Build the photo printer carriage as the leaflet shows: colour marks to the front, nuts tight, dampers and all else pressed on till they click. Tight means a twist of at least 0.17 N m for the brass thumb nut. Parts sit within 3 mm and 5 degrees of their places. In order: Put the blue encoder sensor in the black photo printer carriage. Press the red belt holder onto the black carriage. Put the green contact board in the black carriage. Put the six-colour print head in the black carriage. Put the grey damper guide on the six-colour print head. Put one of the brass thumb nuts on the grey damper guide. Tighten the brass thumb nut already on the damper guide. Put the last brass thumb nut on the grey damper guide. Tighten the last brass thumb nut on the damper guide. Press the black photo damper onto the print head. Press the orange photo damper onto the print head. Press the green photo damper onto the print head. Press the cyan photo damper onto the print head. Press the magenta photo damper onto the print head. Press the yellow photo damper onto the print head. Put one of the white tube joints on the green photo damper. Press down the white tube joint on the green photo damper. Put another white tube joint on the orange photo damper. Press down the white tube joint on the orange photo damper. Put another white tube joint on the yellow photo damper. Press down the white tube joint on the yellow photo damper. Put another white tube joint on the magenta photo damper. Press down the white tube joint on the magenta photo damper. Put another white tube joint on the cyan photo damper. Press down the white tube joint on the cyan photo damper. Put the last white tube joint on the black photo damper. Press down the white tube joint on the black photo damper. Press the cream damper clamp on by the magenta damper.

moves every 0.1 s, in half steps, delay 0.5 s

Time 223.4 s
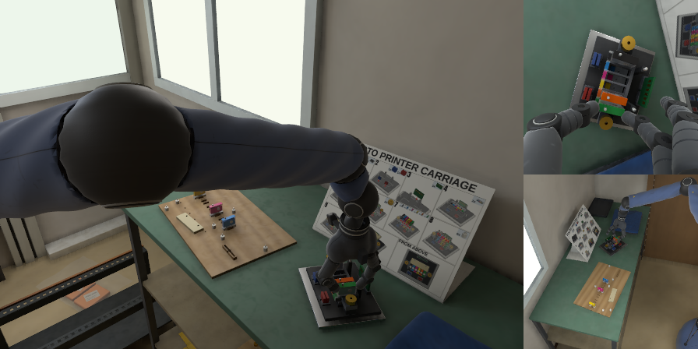C528 R548662424504598520593489536067t500470676i515590678m485529680e466536337

R498496500
R498496500
hold
R498498500
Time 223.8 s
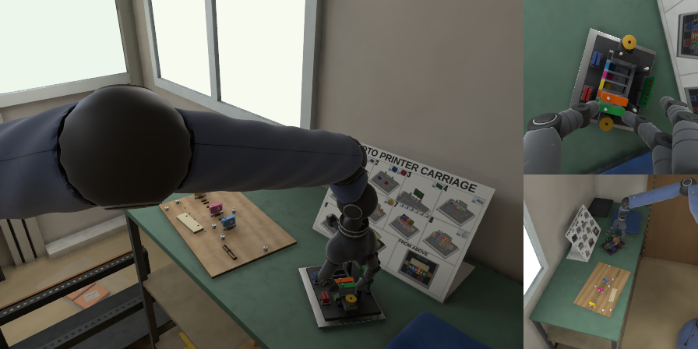C528 R548662424505598520593488536067t500471676i515590678m485529680e466537337

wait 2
Rt500485500m500510500
Rm500511500
Rt500484500m500511500
Rt500494500m500507500
Rt500502500m500503500
Rt500505500m500499501
Rt500505500m500495501
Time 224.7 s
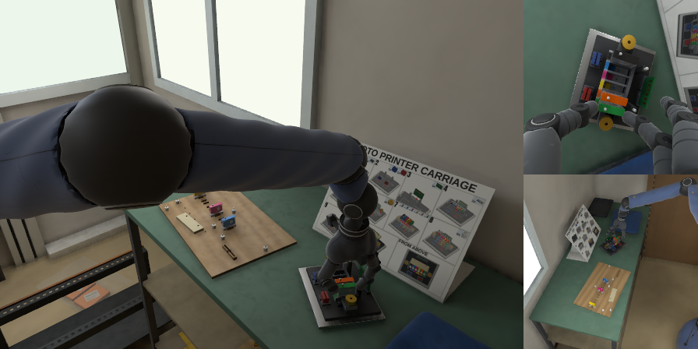C528 R548662424505598520593488536074t500465676i515590678m485532680e466537337

Rm500491501
R496498502m500489500
Rm500491499
Rm500496499
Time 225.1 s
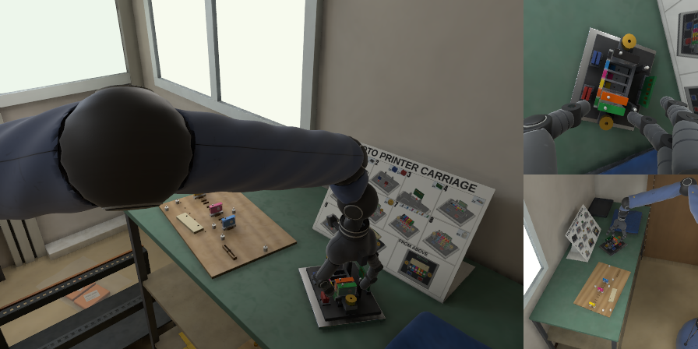C528 R548662424504598520593488536086t500457676i515590678m485539680e466537337

Rm500502498
Rm500507499
Rm500510500
Rm500514501
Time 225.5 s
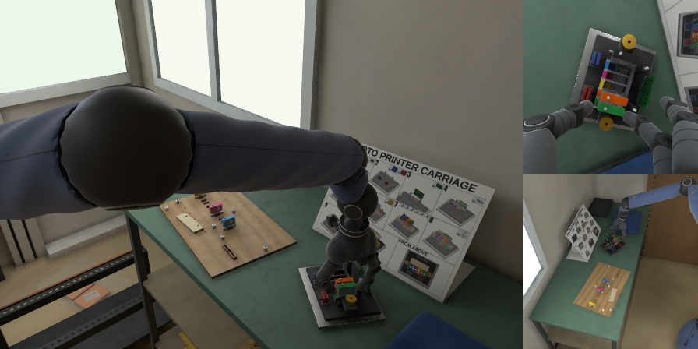C528 R548662424504598520593488536078t500460676i515590678m485531681e466537337

Rm500514502
Rm500509502
Rm500503502
Rm500493501
Rm500487500
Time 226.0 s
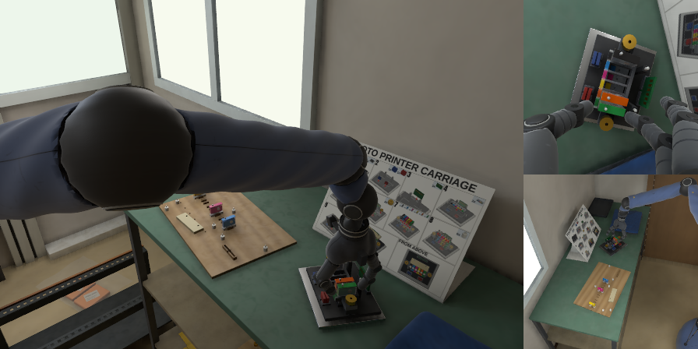C528 R548662424504598520593488536080t500460676i515590678m485536680e466537337

Rm500484498
Rm500484497
Rm500489497
Rm500497498
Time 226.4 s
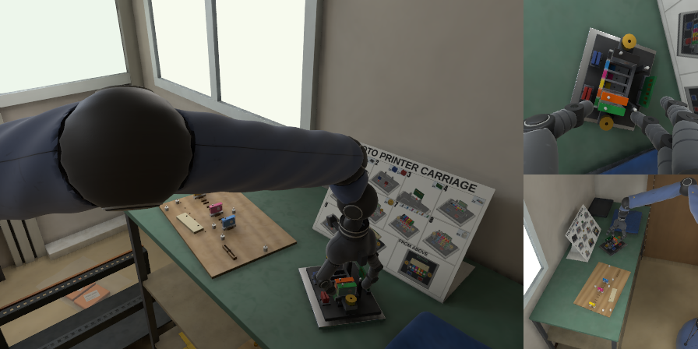C528 R548662424505598520593488536085t500461676i515590678m485545682e466537337

Rm500503499
Rm500510499
Rm500512500
Rm500514501
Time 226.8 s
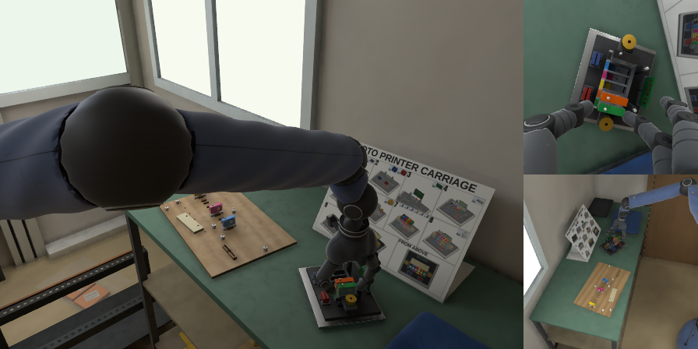C528 R548662424505598520593488536077t500461676i515590678m485530680e466537337

Rm500516501
hold
Rm500509501
Rm500497501
Rt500499501m500492500
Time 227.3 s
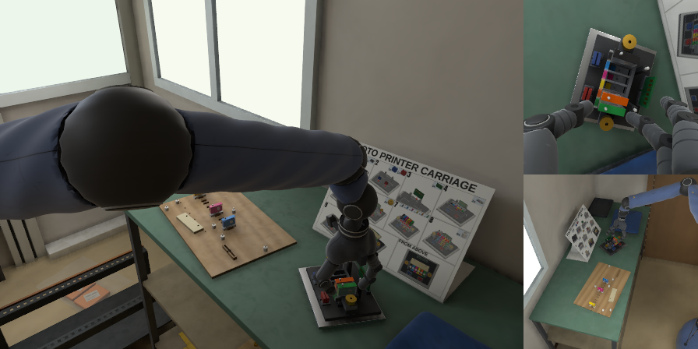C528 R548662424504598520593488536081t500460676i515590678m485538679e466537337

Rt500498501m500493499
Rm500494498
Rm500494498
Rm500493498
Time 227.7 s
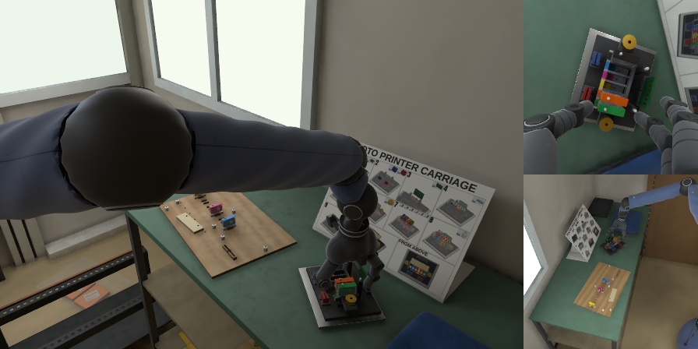C528 R548663424504598520593488536088t500461676i515590678m485551681e466537337

Rm500492498
R496492502m500491498
R496474502m500492498
R494454506m500497500
R473450525500496502500m500504501
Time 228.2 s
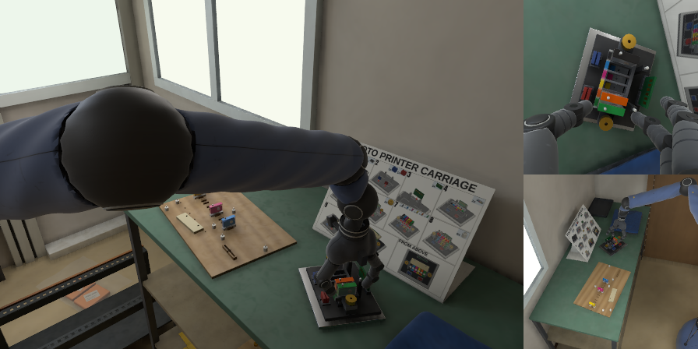C528 R548662424504598520593488536086t500459677i515590678m485545679e466537337

R449458551500494502500m500507501
R430468572498490502500e503478534
R420478584498488502500t500499500m500504500
R413486590498488502500
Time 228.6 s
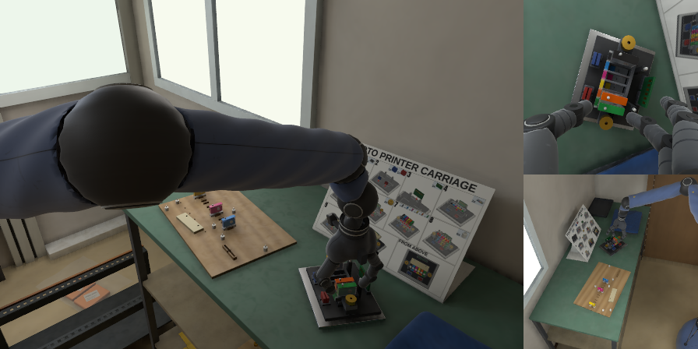C528 R548660424504598520593488536082t500459677i515590678m485536677e466535337

R411490589498488502500
R411492589498488502500
R411494591498486502500
R411496591498486504500
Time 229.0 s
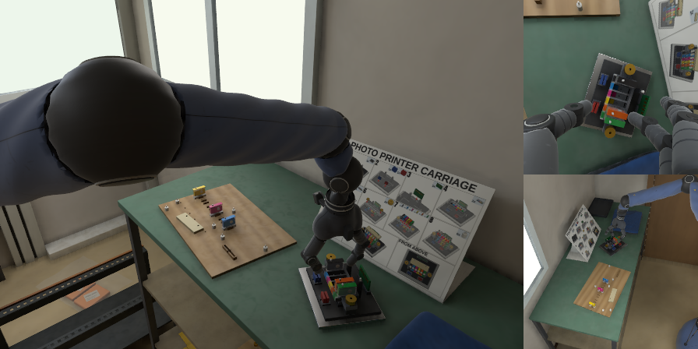C528 R539651434503598520591489540084t500459677i515590678m485540678e464529339

R409500591500488504500
R411502591500488502500
R411504589498488502500
R411508587498488502500
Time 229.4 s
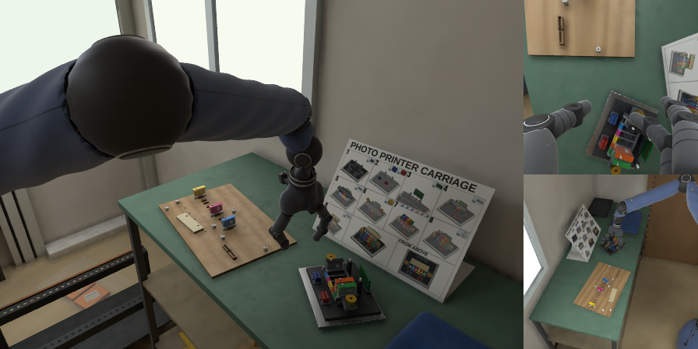C528 R520649453501598518587491548086t500458677i515590678m485542678e466527348

R411510587498486502500
R420512582500488502500
R430514572500490502500
R440518560500492502500
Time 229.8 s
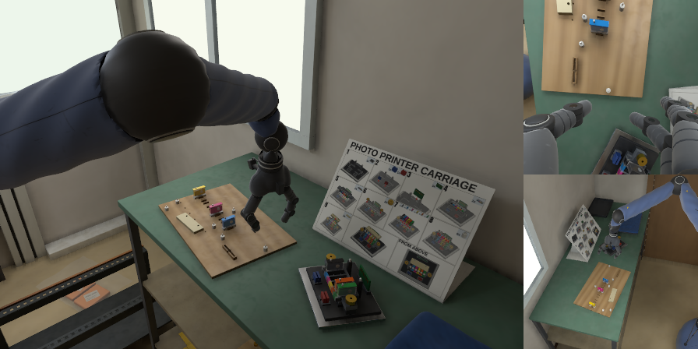C528 R501650474498599517582492557086t500458677i515590678m485542678e469528360

R451522547500492500500
R469528529
R484528514
R492516504
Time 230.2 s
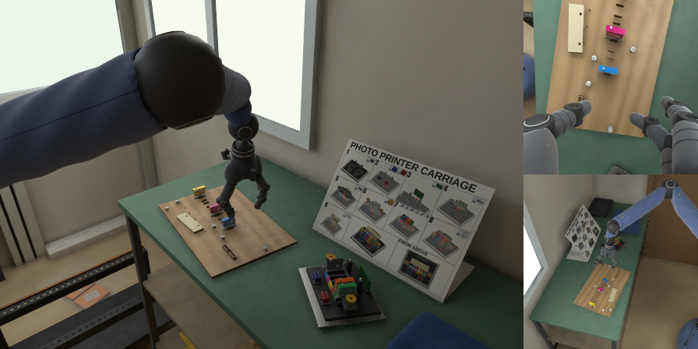C528 R483652492495599515576494564086t500458677i515590678m485542678e472531377

hold
R500498498
hold
hold
